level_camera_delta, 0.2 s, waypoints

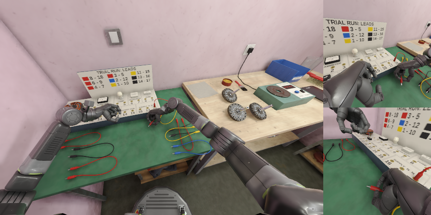R -68 584 425, -29 88 -38, -80 0 60, 0, tips 17 35 106, 19 56 108, 7 44 65, -10 41 58, -21 40 53. L -230 465 387, 67 74 2, 3 0 -100, 11, tips 18 -28 106, 18 -66 108, 6 -43 74, -10 -40 66, -21 -39 60. Base. Head 0 45. Camera 1456, 0 71 70, 100 0 0

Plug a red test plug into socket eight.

R507474498515490489499t501508496i502491495m500500499r500501498l500501499 L500500500t500500500i500500500m500500500r500500500l500500500 B500500500 E500500
